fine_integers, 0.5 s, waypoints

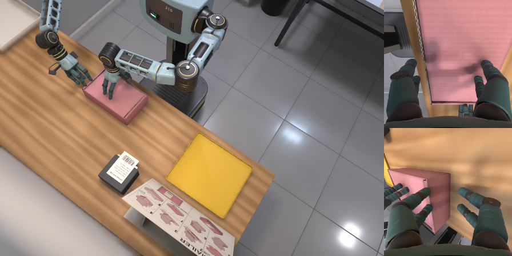R 510 -160 59, 0 60 -80, 1 -80 -60, 49, tips 19 -39 131, 19 26 130, -19 26 130, -19 -39 130. L 442 -10 85, 1 -1 -100, 100 0 1, 112, tips 18 68 130, 19 -65 132, -19 -65 131, -19 63 133. Base. Camera 860 558 1215, -37 -14 -92, -57 82 10
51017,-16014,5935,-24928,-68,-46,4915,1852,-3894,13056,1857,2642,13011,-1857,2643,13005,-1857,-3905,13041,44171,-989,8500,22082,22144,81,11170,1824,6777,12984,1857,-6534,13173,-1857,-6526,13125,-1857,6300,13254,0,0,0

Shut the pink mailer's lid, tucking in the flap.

50890,-16006,5296,-25275,-79,37,4507,1851,-3138,13049,1857,2641,13011,-1857,2643,13004,-1857,-2756,13036,44266,-776,9213,22179,22241,42,10412,1823,5482,13129,1857,-5568,13132,-1857,-5474,13113,-1857,5614,13086,9,3,0
